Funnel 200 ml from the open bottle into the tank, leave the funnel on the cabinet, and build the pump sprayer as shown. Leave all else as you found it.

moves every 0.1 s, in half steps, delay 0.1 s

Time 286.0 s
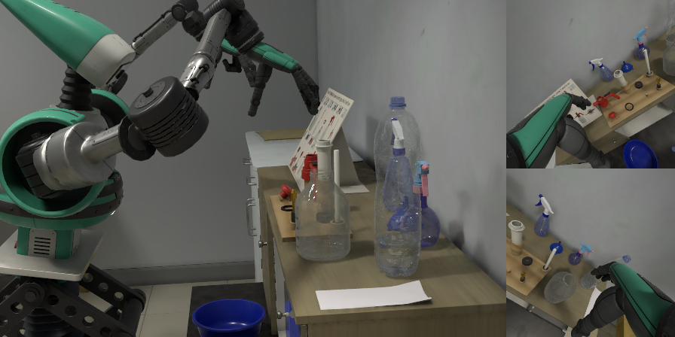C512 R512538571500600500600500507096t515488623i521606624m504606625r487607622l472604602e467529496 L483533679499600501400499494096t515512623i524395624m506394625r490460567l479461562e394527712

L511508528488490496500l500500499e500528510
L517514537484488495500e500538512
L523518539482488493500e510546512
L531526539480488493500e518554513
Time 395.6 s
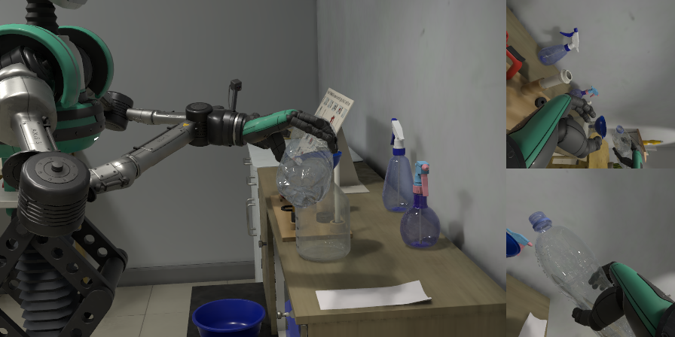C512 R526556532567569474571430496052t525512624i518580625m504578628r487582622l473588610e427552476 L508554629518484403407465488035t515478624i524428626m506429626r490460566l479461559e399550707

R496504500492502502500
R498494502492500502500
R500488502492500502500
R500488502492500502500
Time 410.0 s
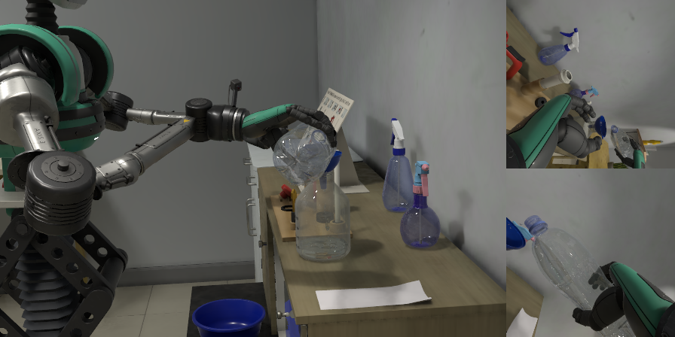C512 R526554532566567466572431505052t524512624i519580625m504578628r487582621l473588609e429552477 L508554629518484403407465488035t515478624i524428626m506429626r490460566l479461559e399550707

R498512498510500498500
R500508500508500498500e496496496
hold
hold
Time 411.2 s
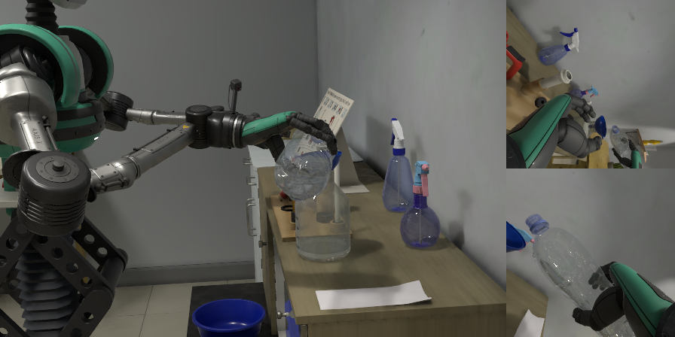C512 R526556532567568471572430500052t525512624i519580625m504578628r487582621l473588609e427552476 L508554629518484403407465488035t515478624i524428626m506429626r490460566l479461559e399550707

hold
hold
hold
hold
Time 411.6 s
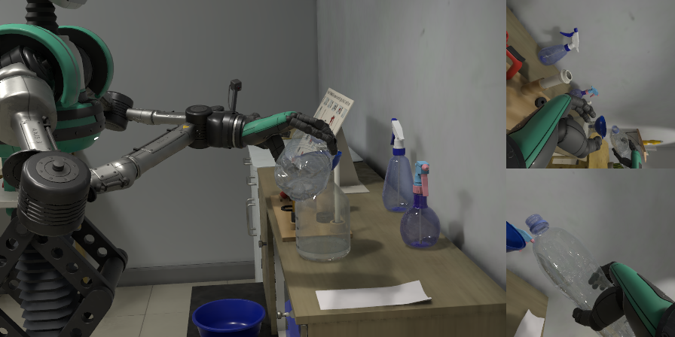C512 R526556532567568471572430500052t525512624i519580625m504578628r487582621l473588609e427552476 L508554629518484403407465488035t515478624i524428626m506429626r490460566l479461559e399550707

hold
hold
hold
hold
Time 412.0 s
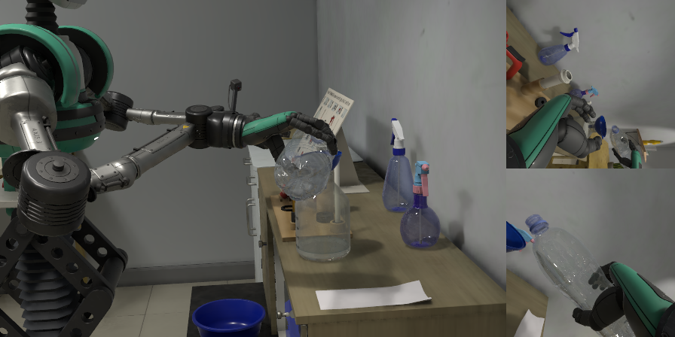C512 R526556532567568471572430500052t525512624i519580625m504578628r487582621l473588609e427552476 L508554629518484403407465488035t515478624i524428626m506429626r490460566l479461559e399550707

hold
hold
hold
hold
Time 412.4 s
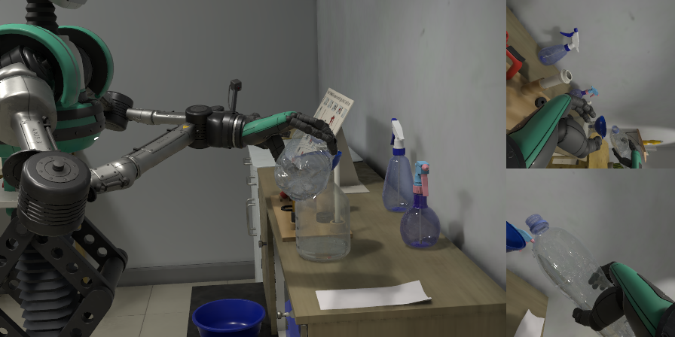C512 R526556532567568471572430500052t525512624i519580625m504578628r487582621l473588609e427552476 L508554629518484403407465488035t515478624i524428626m506429626r490460566l479461559e399550707

hold
hold
hold
hold
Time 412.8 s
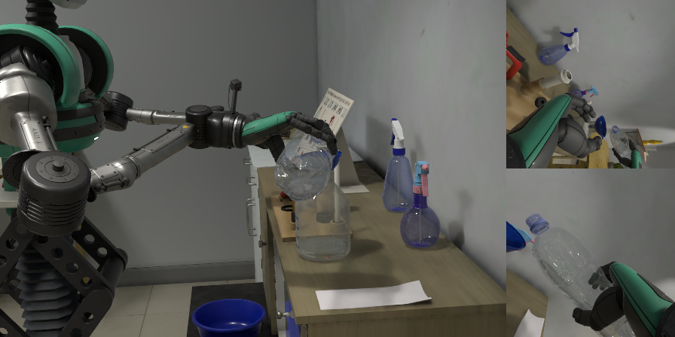C512 R526556532567568471572430500052t525512624i519580625m504578628r487582621l473588609e427552476 L508554629518484403407465488035t515478624i524428626m506429626r490460566l479461559e399550707

hold
hold
hold
hold
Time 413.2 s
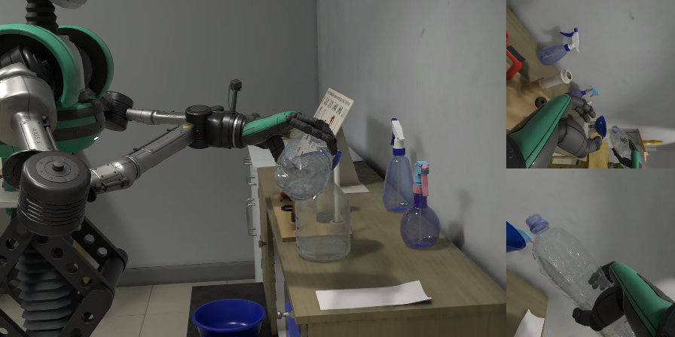C512 R526556532567568471572430500052t525512624i519580625m504578628r487582621l473588609e427552476 L508554629518484403407465488035t515478624i524428626m506429626r490460566l479461559e399550707

R498496500496500502500
R498492500494500502500
R500490502492500502500
R500490502492500502500
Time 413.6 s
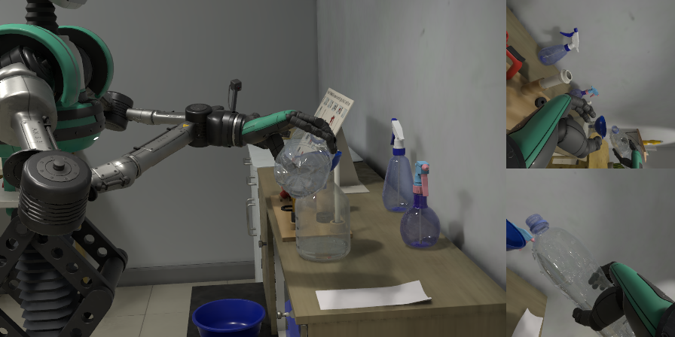C512 R526556532566568469572431502052t525512624i519580625m504578628r487582621l473588609e427552476 L508554629518484403407465488035t515478624i524428626m506429626r490460566l479461559e399550707

R500490502492500502500
R500490502494500500500
R500490502494500500500
R498490502494500502500
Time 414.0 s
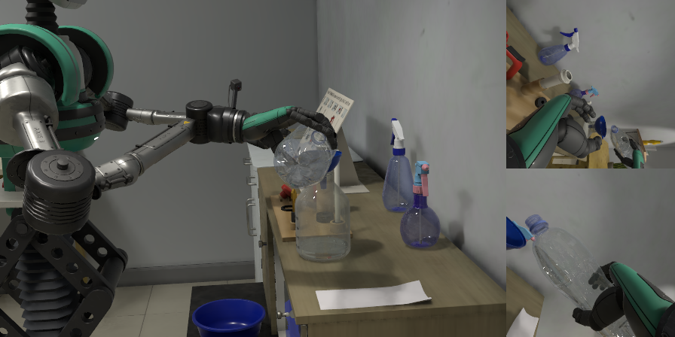C512 R526554532566567466572431506052t524512624i519580625m504578628r487582621l473588609e429552476 L508554629518484403407465488035t515478624i524428626m506429626r490460566l479461559e399550707

R498490502494500502500
R500490502494500502500
hold
hold
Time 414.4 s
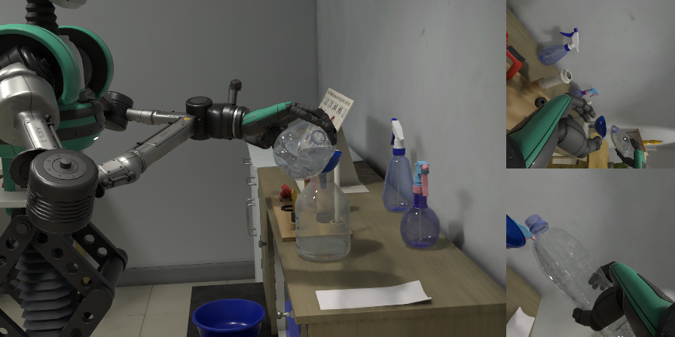C512 R526552532566566463573432509052t524512624i519580625m504578628r487582621l473588609e430552477 L508554629518484403407465488035t515478624i524428626m506429626r490460566l479461559e399550707

hold
hold
hold
hold
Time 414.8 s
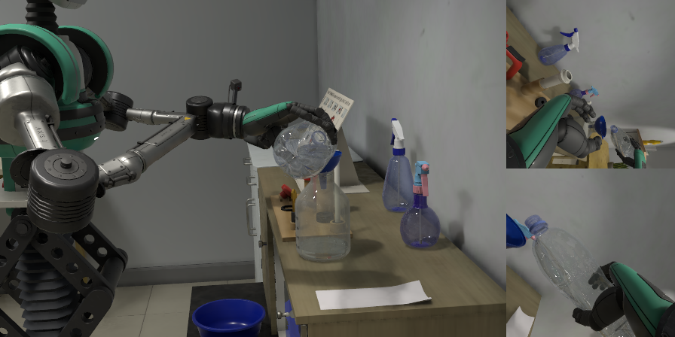C512 R526552533565566463573432509052t524512624i519580625m504578628r487582621l473588609e430552477 L508554629518484403407465488035t515478624i524428626m506429626r490460566l479461559e399550707

hold
hold
hold
hold
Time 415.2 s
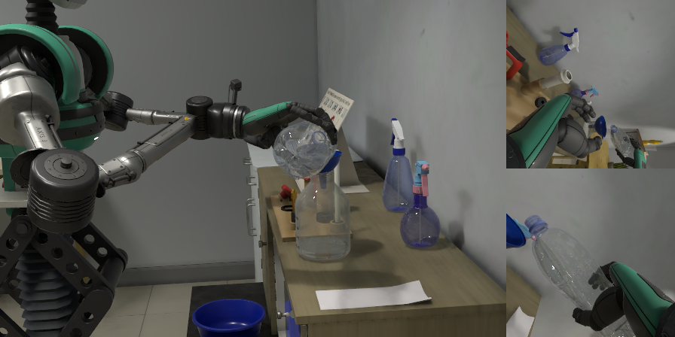C512 R526552533565566463573432509052t524512624i519580625m504578628r487582621l473588609e430552477 L508554629518484403407465488035t515478624i524428626m506429626r490460566l479461559e399550707

hold
hold
hold
hold
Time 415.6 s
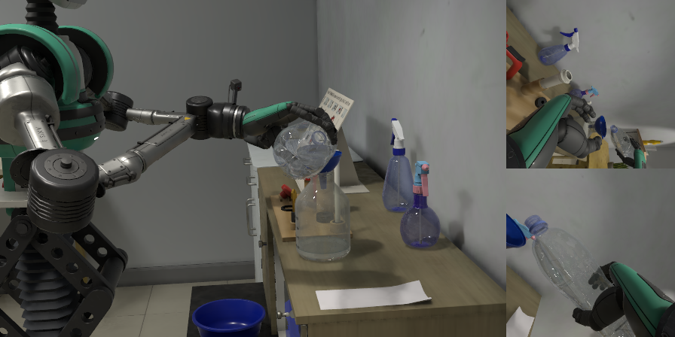C512 R526552533565566463573432509052t524512624i519580625m504578628r487582621l473588609e430552477 L508554629518484403407465488035t515478624i524428626m506429626r490460566l479461559e399550707

hold
hold
hold
R498496500
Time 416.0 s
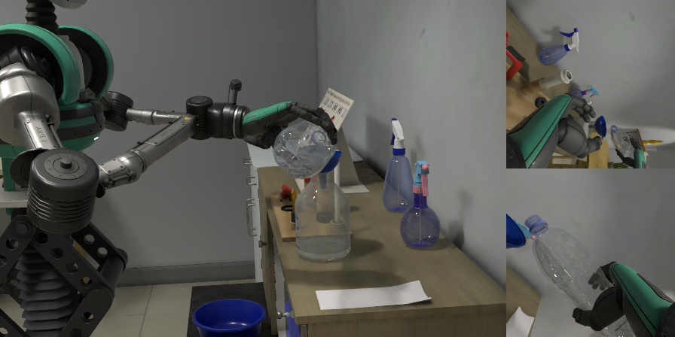C512 R526552533566566463573432509052t524512624i519580625m504578628r487582621l473588609e430552477 L508554629518484403407465488035t515478624i524428626m506429626r490460566l479461559e399550707

hold
R500494502498502500500
R500494502
R500494502498500500500
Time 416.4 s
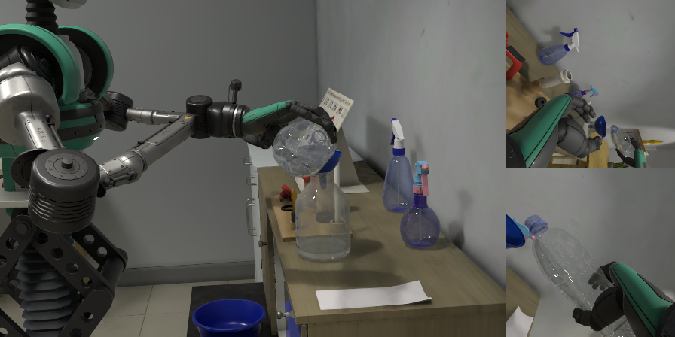C512 R526552533565565462573432509052t524512624i519580625m504578628r487582621l473588609e430552477 L508554629518484403407465488035t515478624i524428626m506429626r490460566l479461559e399550707

R498494500498500500500
R498494500496502500500
R498494500
hold
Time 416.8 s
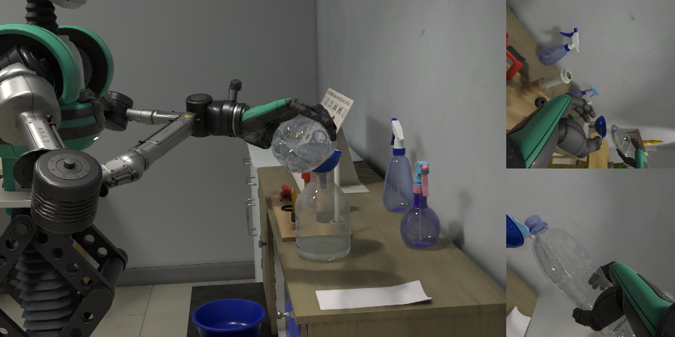C512 R526551533565564460573432510052t524512624i519580625m504578628r487582621l473588609e431552478 L508554629518484403407465488035t515478624i524428626m506429626r490460566l479461559e399550707

R500496500500500502500
hold
hold
hold
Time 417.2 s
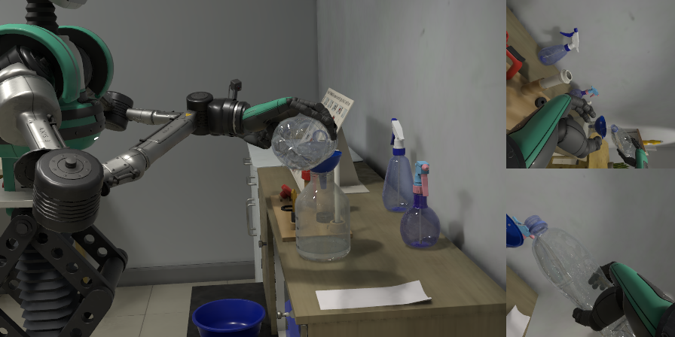C512 R526550533565565459574433510052t524512624i519580625m504578628r487582621l473588609e431552478 L508554629518484403407465488035t515478624i524428626m506429626r490460566l479461559e399550707

hold
hold
hold
hold
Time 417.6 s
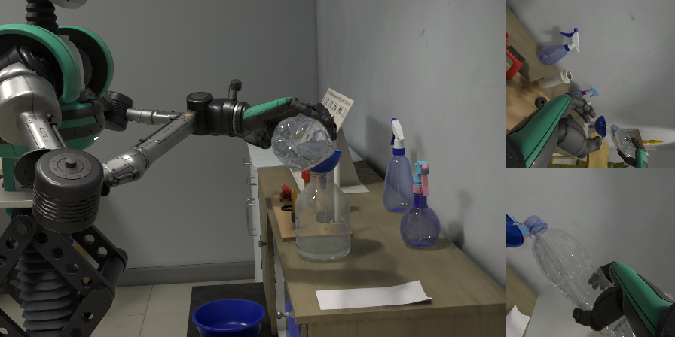C512 R526550532565565459574433510052t524512624i519580625m504578628r487582621l473588609e431552478 L508554629518484403407465488035t515478624i524428626m506429626r490460566l479461559e399550707

hold
hold
hold
hold
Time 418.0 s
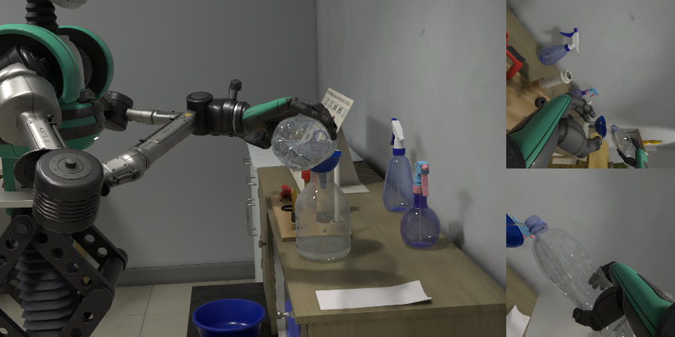C512 R526550533565565459574433510052t524512624i519580625m504578628r487582621l473588609e431552478 L508554629518484403407465488035t515478624i524428626m506429626r490460566l479461559e399550707

R498496502500500500500
hold
hold
R500498500
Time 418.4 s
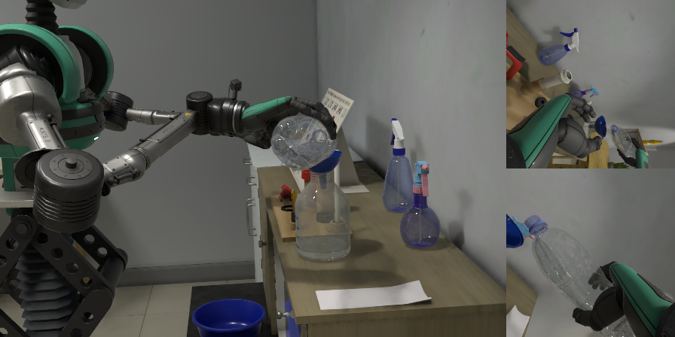C512 R526550533565564459574433510052t524512624i519580625m504578628r487582621l473588609e432552478 L508554629518484403407465488035t515478624i524428626m506429626r490460566l479461559e399550707

hold
R500498500500500500500
hold
hold
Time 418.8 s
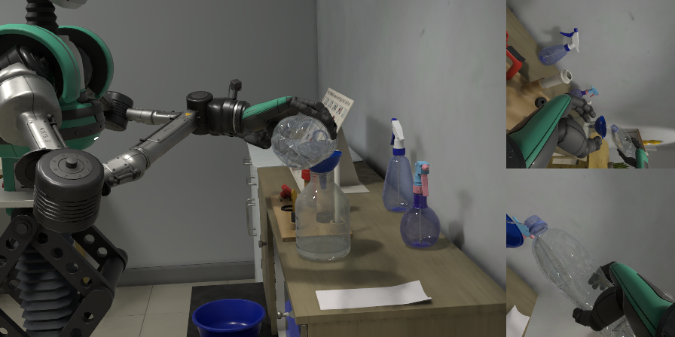C512 R526550533565564459574433511052t524512624i519580625m504578628r487582621l473588609e432552478 L508554629518484403407465488035t515478624i524428626m506429626r490460566l479461559e399550707

hold
R498504500504500498500
R498510498508500498500
R498514498512500498500
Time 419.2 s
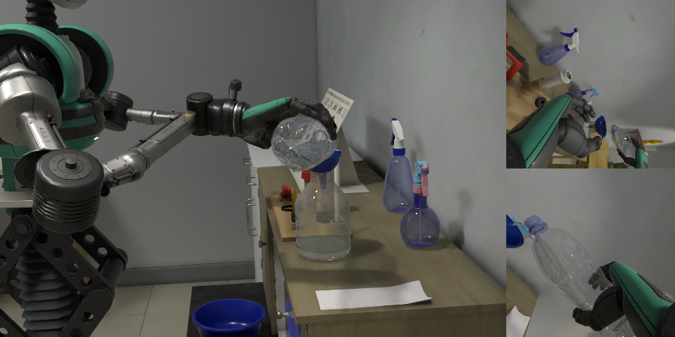C512 R526551533565565460573432510052t524512624i519580625m504578628r487582621l473588609e431552478 L508554629518484403407465488035t515478624i524428626m506429626r490460566l479461559e399550707

R498514498514500498500
R500514498514500496500
R500514496512500496500
R498510496510500498500
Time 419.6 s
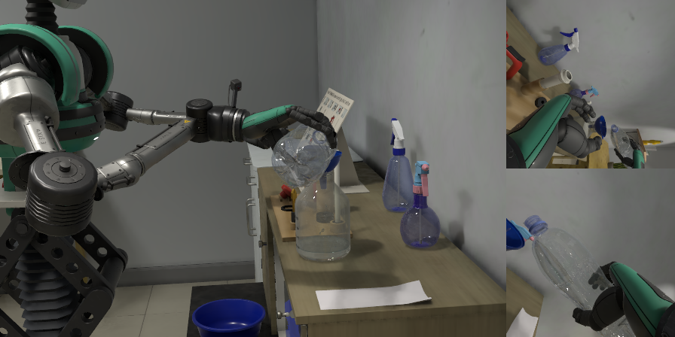C512 R526554532566567466572431503052t524512624i519580625m504578628r487582621l473588609e429553477 L508554629518484403407465488035t515478624i524428626m506429626r490460566l479461559e399550707

R498508498508500498500
hold
hold
hold
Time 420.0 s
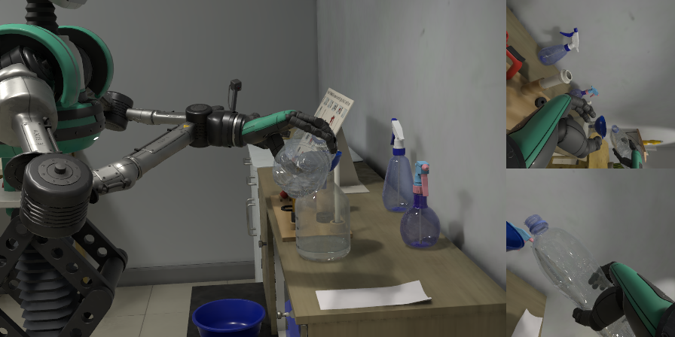C512 R526556532566568469572430500052t524512624i519580625m504578628r487582621l473588609e428553477 L508554629518484403407465488035t515478624i524428626m506429626r490460566l479461559e399550707

hold
hold
hold
hold
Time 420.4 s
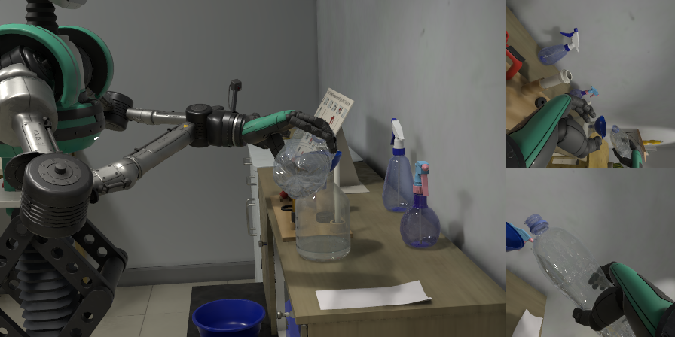C512 R526556532567568469572430500052t524512624i519580625m504578628r487582621l473588609e428553477 L508554629518484403407465488035t515478624i524428626m506429626r490460566l479461559e399550707

hold
hold
hold
hold
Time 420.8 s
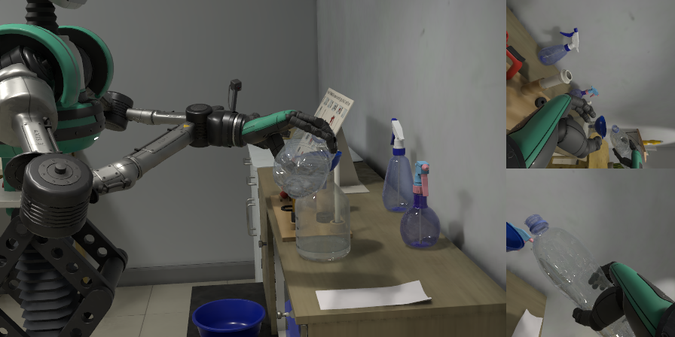C512 R526556532567568469572430500052t524512624i519580625m504578628r487582621l473588609e428553477 L508554629518484403407465488035t515478624i524428626m506429626r490460566l479461559e399550707

hold
hold
hold
hold
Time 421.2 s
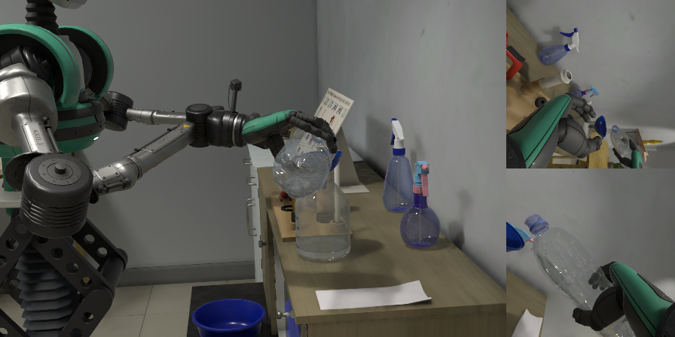C512 R526556532567568469572430500052t524512624i519580625m504578628r487582621l473588609e428553477 L508554629518484403407465488035t515478624i524428626m506429626r490460566l479461559e399550707

hold
hold
hold
hold
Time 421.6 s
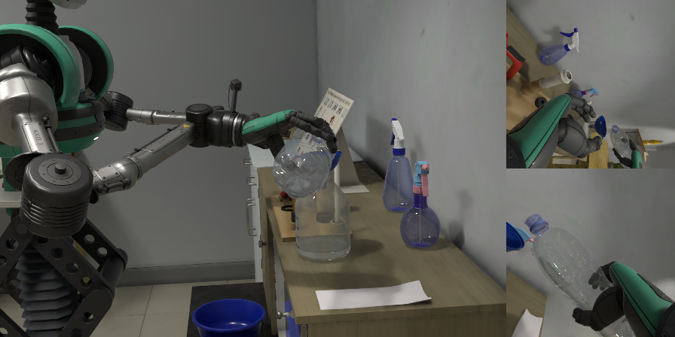C512 R526556532567568469572430500052t524512624i519580625m504578628r487582621l473588609e428553477 L508554629518484403407465488035t515478624i524428626m506429626r490460566l479461559e399550707

hold
R500496500496500502500
R500492500494500502500
R500490502494500502500
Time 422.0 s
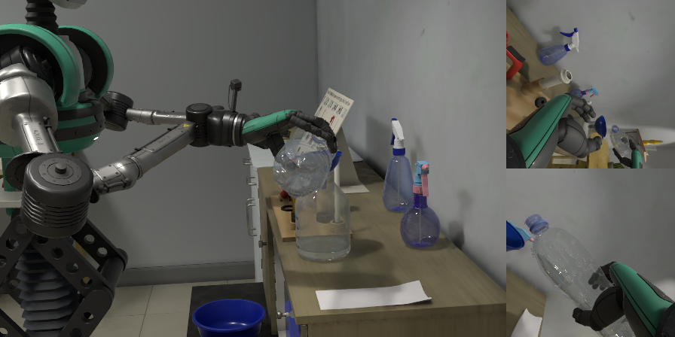C512 R526555532566568468572431501052t524512624i519580625m504578628r487582621l473588609e428553477 L508554629518484403407465488035t515478624i524428626m506429626r490460566l479461559e399550707

R498490502494500502500
R498492502494500502500
R500492502492500502500
R500490502
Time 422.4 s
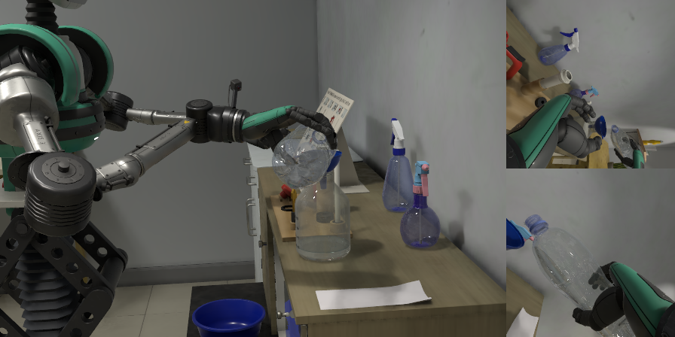C512 R526554532566567466572431504052t524512624i519580625m504578628r487582621l473588609e429553477 L508554629518484403407465488035t515478624i524428626m506429626r490460566l479461559e399550707

R500490502494500500500
R500490502494500502500
R498492502494500502500
R498494500
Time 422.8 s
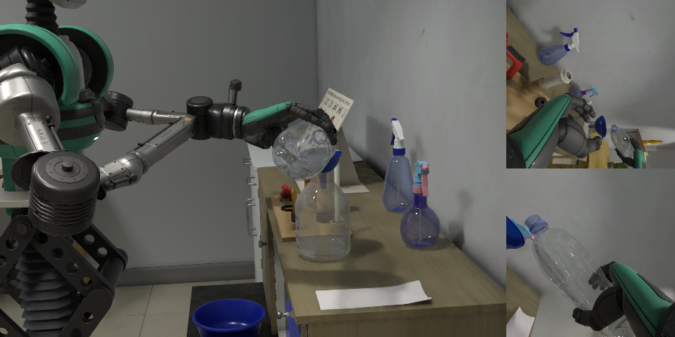C512 R526552533565566462573432507052t524512624i519580625m504578628r487582621l473588609e430553478 L508554629518484403407465488035t515478624i524428626m506429626r490460566l479461559e399550707

R498496500498500500500
R500498500
hold
hold
